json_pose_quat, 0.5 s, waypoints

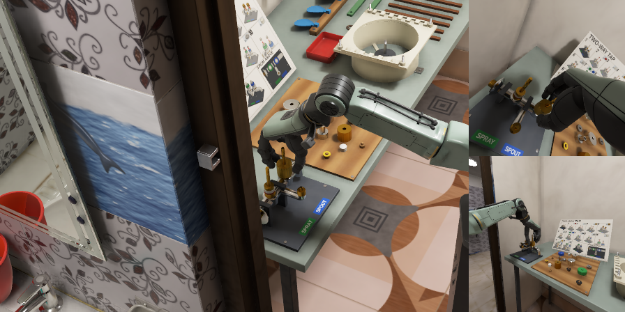R 183 487 103, 0 0 -100, 41 91 0, 40, tips 20 26 148, 31 85 150, 8 86 149, -13 48 79. Camera -1084 283 1347, 71 18 -68, 15 -98 -10
{"arm": {"position": [0.183, 0.487, 0.103], "rotation": [0.003, 0.209, 0.978, -0.002], "gripper": 0.040, "thumb": [0.020, 0.026, 0.148], "index": [0.031, 0.085, 0.150], "middle": [0.008, 0.086, 0.149], "ring": [-0.013, 0.048, 0.079]}}

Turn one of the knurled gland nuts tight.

{"arm": {"rotation": [-0.001, -0.096, 0.995, 0.002], "thumb": [0.020, 0.026, 0.149], "index": [0.031, 0.086, 0.149], "middle": [0.008, 0.085, 0.149], "ring": [-0.013, 0.048, 0.080]}}
